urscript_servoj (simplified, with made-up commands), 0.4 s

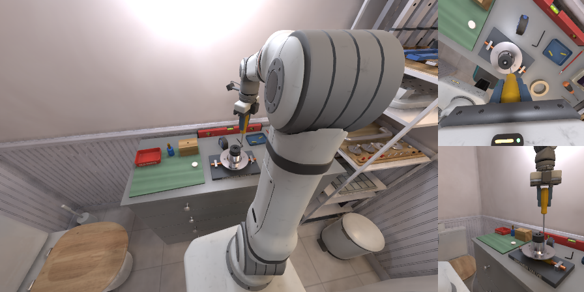R joints 16 4 106 0 69 -51, 470 -120 275, 0 0 -100, 57 -82 0, 27. Torso joints 510. Base. Camera 2 127 664, 68 -20 -70, -28 -96 0
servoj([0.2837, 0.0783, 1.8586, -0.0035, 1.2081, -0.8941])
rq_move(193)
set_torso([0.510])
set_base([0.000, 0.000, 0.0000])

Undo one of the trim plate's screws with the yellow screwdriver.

servoj([0.3139, 0.0959, 1.8727, 0.0006, 1.1780, -0.0229])
rq_move(255)
set_base([0.000, 0.000, -0.0007])
